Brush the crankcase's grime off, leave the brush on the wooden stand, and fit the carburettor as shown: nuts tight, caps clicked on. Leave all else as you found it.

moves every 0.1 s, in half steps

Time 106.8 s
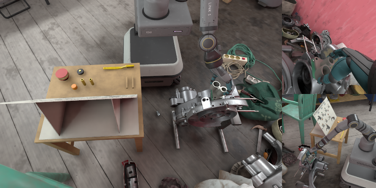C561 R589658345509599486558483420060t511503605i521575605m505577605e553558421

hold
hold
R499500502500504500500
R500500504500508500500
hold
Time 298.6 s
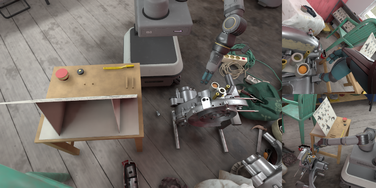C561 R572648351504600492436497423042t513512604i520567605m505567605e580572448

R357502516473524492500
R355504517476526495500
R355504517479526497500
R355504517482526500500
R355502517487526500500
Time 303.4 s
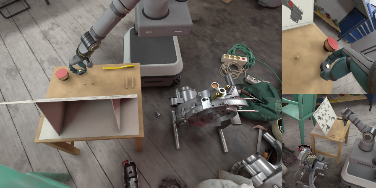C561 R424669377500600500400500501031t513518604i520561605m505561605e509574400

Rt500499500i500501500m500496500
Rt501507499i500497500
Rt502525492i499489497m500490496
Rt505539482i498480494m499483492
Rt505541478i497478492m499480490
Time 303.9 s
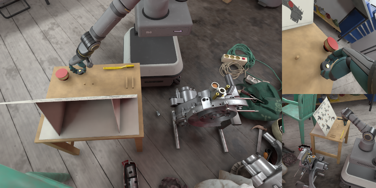C561 R424669377500600500400500501026t513521604i520560605m505560605e509574400

Rt505541479i497477492m499479491
hold
hold
Rt505540478
hold
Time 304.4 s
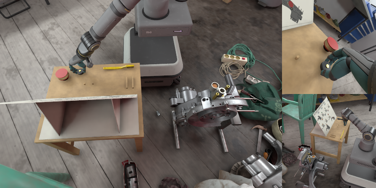C561 R424669377500600500400500501025t513521604i521559605m505559605e509574400

hold
R500482500
R500462500
R500450500
R500450500
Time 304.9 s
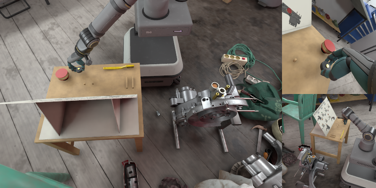C561 R424664377500600500400500501025t513522604i521560605m505559605e509572401

R500464500
hold
hold
hold
hold
hold
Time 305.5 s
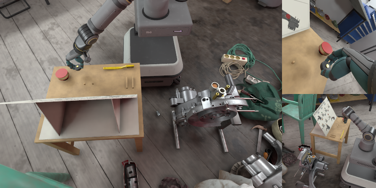C561 R424661377500600500400500501025t513522604i521560605m505559605e510569402

R503472499
R511444496497498501500
R536422489493494506500
R567420481488488512500
R599438469483484516500
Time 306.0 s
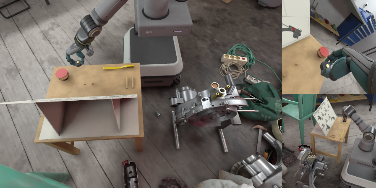C561 R430649375496600496400496498025t513522604i521560605m505559605e516563406

R621464465480480519500
R635484463480478519500
R640494462479476517500
R642496463482476514500
R641498465484476510500
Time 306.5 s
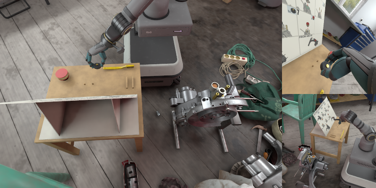C561 R456646367486597481403483484025t513522604i521559605m505559605e540558412

R641498465488474506500
R641498465490474502500
R642498468492474498500
R641498470495476497500
R643500470495474496500t504540479i497477492
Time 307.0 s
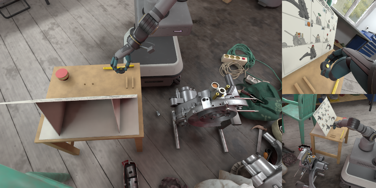C561 R483646360489596473407480469025t513522604i521559605m505559605e559560423

R642500472497474496500
R643500475498474495500
R642498477498474495500
R641498479499474493500
R643498479501474494500
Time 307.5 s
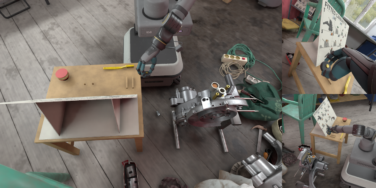C561 R509645356496595470413482455025t511522604i523559605m505559605e570563437

R643498479503474495500t505535484i495480493m500481492
R644498482504474495500t505529488i495483495m500484494
R645496485504476495500
R644496487509476495500t506532486i496482494
R644496487510476498500t505535485i497481494m499482493
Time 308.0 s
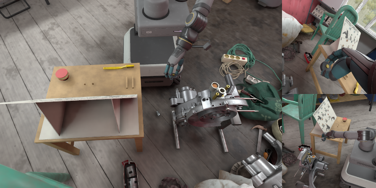C561 R540645352504596473422487439026t512521604i520559605m505559605e576566448

R645498489513474500500t505538481i497478492m499480491
R645498489517474501500t506541478i497476491m499479490
R646498492521474503500
R646496492525476508500
R645500494526476510500
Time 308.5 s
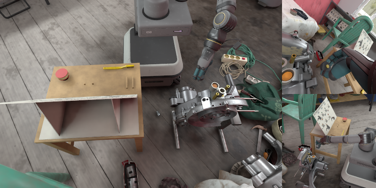C561 R566645351505599485432493427025t514521604i517560605m504558604e579570451

R631516489524478509500
R612534487521482508500
R578550486t502541478m501481491
R545556490508494502500
R520544494
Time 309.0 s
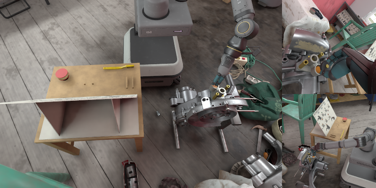C561 R586651349501600498441499419025t515521604i517560605m504558604e581577445

hold
Rt501541478m500481492
hold
hold
R498500499
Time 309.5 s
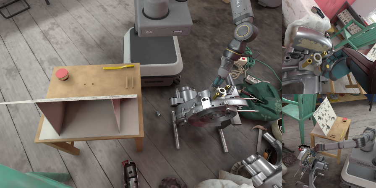C561 R587654349501600499441499419026t512521604i517560605m505559605e582579443

R498500499
R496506498498500499500
R496510498497500496500
R496512498
R498510499
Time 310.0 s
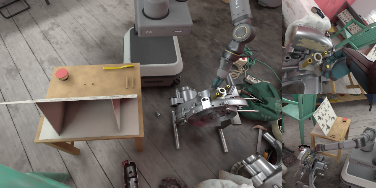C561 R587656349502600498441499419026t511521604i517560605m505559605e582580443

R498508499
R498508499t503541478
hold
hold
hold
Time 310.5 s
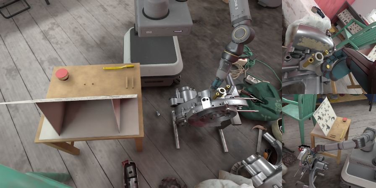C561 R587657348503600497441499419026t509521604i517559605m505559605e582580443

hold
R498502499501500503500
R498506499500500504500
R498512499t506540479i500477491m499479490
R497518501501500503500
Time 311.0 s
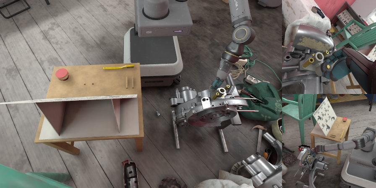C561 R587657348501600497441498419025t508521604i518559605m503559605e583581443

R497524501
R497526501
Rt508541479i499479492
R496522503t510542478i499479493m503481492
hold
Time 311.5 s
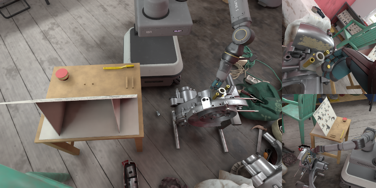C561 R587658348500600497441498419025t508520604i520558604m503558604e583582443

hold
hold
hold
R500506500t508537483i498483494m499484493
R500494500t507530488i498486496m499487495
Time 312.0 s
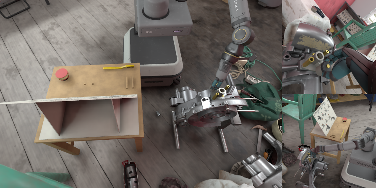C561 R587658348500600497441498419025t508520604i521558605m505558604e583582443

R500490500t506523492i498490497m500491497
Rt506520495i498491499m501492498
Rt505515497i499493499m501494499
Rt504511498i499495499m500495499
Ri499494499m500494498
Rt503513497
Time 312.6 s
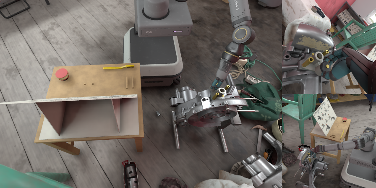C561 R587658348500600498441498419027t509519604i521559605m505559605e583581443

Rt502510498i499495499m500495498
Rt501503500i500498500m500498500
Rt500499500i500501500m500501500
Rt500499500i500502500m500502500
Rt500498500i500502500m500502500
Rt501498500i500503500m500502500
Rt501494500i500505500m500505500
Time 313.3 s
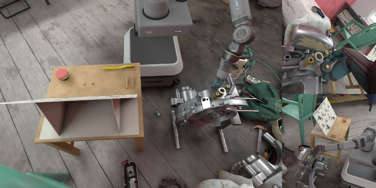C561 R587657348500600498441498419033t510516605i521563606m505562606e582581443

Rt502494500m500506500
Rt502496500i499503500m501504500
hold
R497496501t502500500
R497478501
R494456504
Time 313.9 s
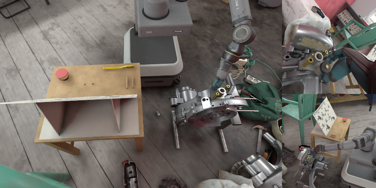C561 R587657348500600498441498419042t512512605i520566606m506567606e582580443

R483446507
R477450511
R480466510
hold
hold
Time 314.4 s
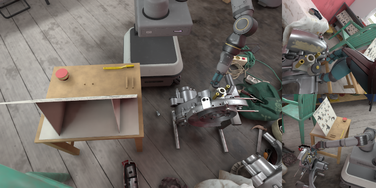C561 R584649350501600498441498419042t513512605i520566606m506567606e580575446

hold
hold
R471500501495504497500t500498500i500503500m500502500
R440500505489510495500t500492500i500508500m500508500
R405500508481516493500t500487500i500513500m500512500
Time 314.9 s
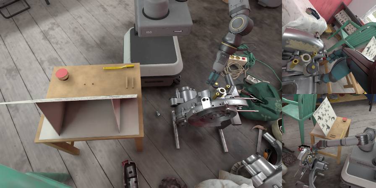C561 R579648350502600494439497421051t513508605i520571606m506572606e580573447

R379502511477520491500t500489500
R363502512475522492500
R354502513475522492500
R354504514478522494500
R352502514482524496500
